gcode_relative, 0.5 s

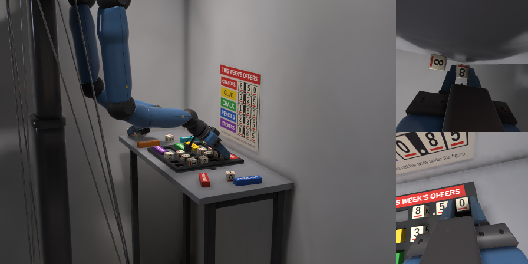R 547 -123 43, 71 0 -71, -1 -100 0, 39. L 339 406 31, -23 82 -51, -96 -28 -1, 29. Base. Camera -440 -1949 663, 42 87 -25, 90 -43 1

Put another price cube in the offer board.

T1 G91 G1 X-14.1 Y-30.3 Z37.4 A-0.2 B0.5 C-2.4 S39.1
T2 G91 G1 X46.1 Y-55.4 Z37.4 A-0.2 B0.2 C-0.1 S24.1
